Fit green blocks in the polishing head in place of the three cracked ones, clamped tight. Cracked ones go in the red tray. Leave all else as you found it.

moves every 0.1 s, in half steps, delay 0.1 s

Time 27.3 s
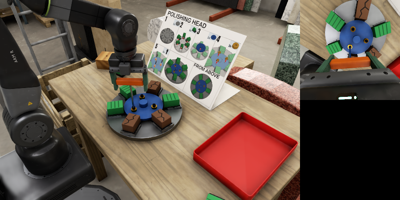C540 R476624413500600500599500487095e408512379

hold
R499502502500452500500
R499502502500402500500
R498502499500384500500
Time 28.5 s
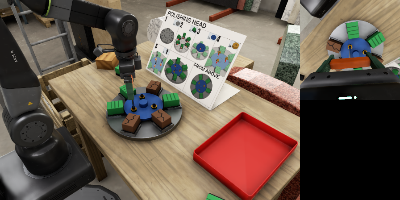C540 R476624413500600500480500598095e408512379

R500502500500382500500
R500502500500382500500
R499502502500382500500
R499502502500382500500
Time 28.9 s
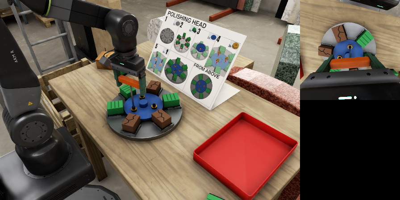C540 R476624413500600500407500537095e408512379

R499502502502380501500
R500502500502380501500
R499502502502382501500
R499502502500382500500
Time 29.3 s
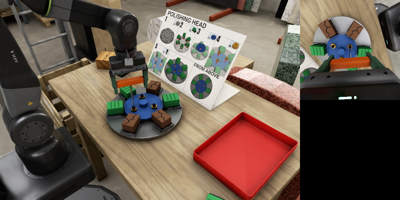C540 R476624413500600500408500461095e409512379

R499502502500382500500
R499502502502382501500
R497502500502380501500
R497502500502380501500
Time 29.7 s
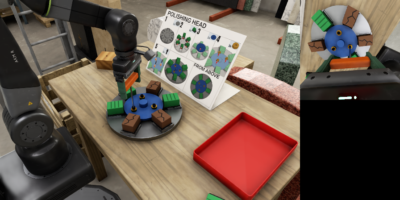C540 R476624413500600499471499404095e409512379

R497500500500390500500
R499494502500432500500
R500486500502482501500
R500482500502542501500
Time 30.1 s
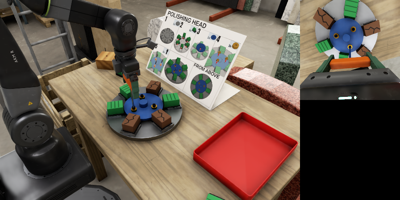C540 R476623413501600499543499410095e408512379

R498486499500590500500
R498492499500612500500
R500496500500614500500
R500498500500614500500
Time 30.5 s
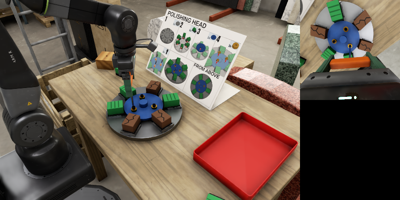C540 R476621413500600500490500401095e407511378

R500500500500614500500
R498500499500614500500
R498500499500614500500
R500500500500614500500
